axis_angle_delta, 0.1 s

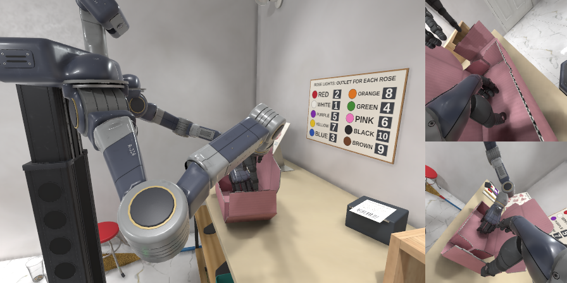R 463 -144 170, 14 17 -98, 11 98 19, 96, tips 15 -9 123, 21 102 125, 4 105 125, -12 105 122, -28 101 104. L 478 19 18, 9 0 -100, -4 100 -1, 48, tips 15 -15 125, 21 -78 126, 4 -78 125, -13 -78 121, -27 -80 109. Base. Camera 229 -733 414, 19 96 -21, 98 -20 -2

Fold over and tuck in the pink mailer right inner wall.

right position: -0.2 -1.4 -0.6; rotation: 0.81 -0.52 0.27 3.7; gripper: 7.1; thumb: 0.0 1.6 0.1; index: 0.0 -1.3 0.0; middle: 0.0 -1.2 0.0; ring: 0.0 -1.2 0.0; little: 0.0 -0.7 0.3
left position: 0.0 0.4 -1.5; rotation: 0.99 0.10 -0.06 1.3; gripper: 4.6; thumb: 0.2 -0.1 0.0; index: 0.0 0.3 0.1; middle: 0.0 0.0 0.0; little: 0.0 0.0 0.0
base: 0.0 0.0 0.0
